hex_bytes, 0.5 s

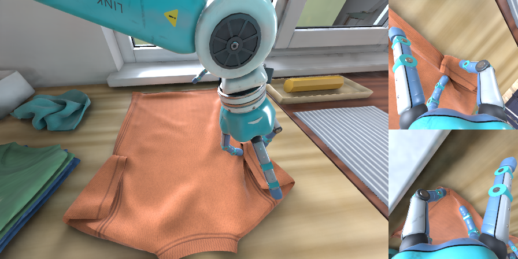R 95 211 427, 0 100 1, 13 1 -99, 39, tips 0 -26 123, 93 0 111, 0 26 123, -95 0 110. L 116 227 176, 37 93 5, 92 -37 12, 34, tips 0 24 123, 94 0 110, 0 -23 123, -96 0 108. Base. Head -8 45. Camera 254, 0 71 71, 100 0 0

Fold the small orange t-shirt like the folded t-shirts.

7E48198767E47FC7FDB13800800800800800800800800800800800800804822834800800800DC98007DE7F87F98008078008467F4806800805800800800800800
